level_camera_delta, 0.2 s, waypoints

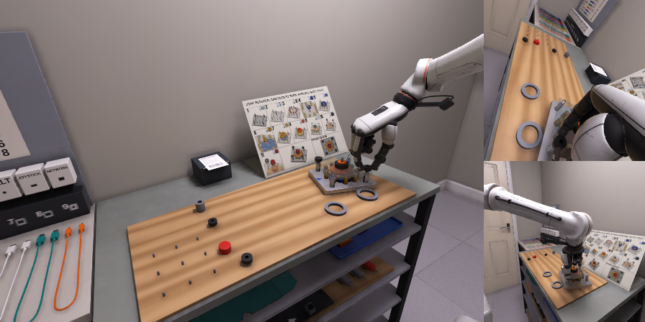R 364 368 707, -3 100 -1, -100 -2 7, 8, tips 19 45 177, 24 87 178, 10 63 98, -14 59 87, -31 57 79. Base. Camera 1257, -3 42 91, 100 8 0

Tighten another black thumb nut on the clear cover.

R500500499500500500503t503497500i499504500m500500499r500500500l500500500 B500500500
